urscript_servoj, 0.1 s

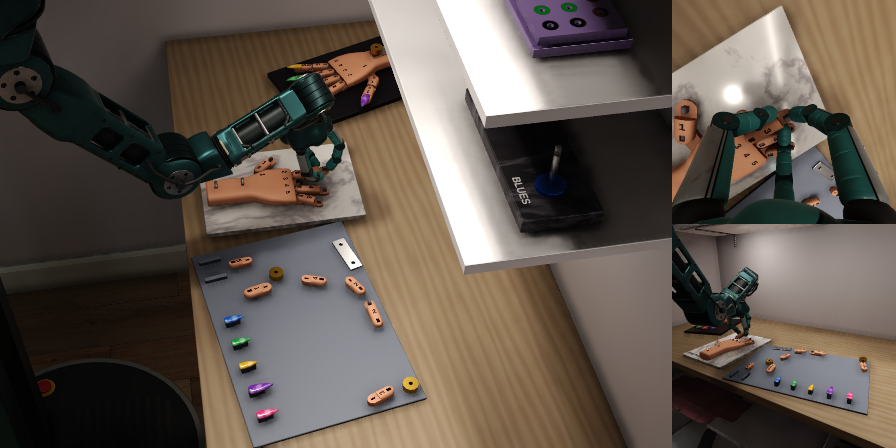R joints -15 31 81 38 -105 80, 552 190 54, 27 4 -96, 52 -85 11, 18, tips 0 -18 152, 14 8 152, -15 9 153. Torso joints 642. Base. Camera 336 -1238 1389, 12 69 -72, 99 -16 0
servoj([-0.2649, 0.5381, 1.4060, 0.6562, -1.8375, 1.3972])
rq_move(224)
set_thumb([0.000, -0.018, 0.152])
set_index([0.014, 0.008, 0.152])
set_middle([-0.015, 0.009, 0.153])
set_torso([0.642])
set_base([0.000, 0.000, 0.0000])

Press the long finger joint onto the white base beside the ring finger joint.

servoj([-0.2656, 0.5348, 1.4035, 0.6530, -1.8331, 1.3855])
rq_move(250)
set_thumb([0.000, -0.014, 0.151])
set_index([0.013, 0.007, 0.152])
set_middle([-0.010, 0.004, 0.150])
set_base([0.000, 0.000, 0.0004])
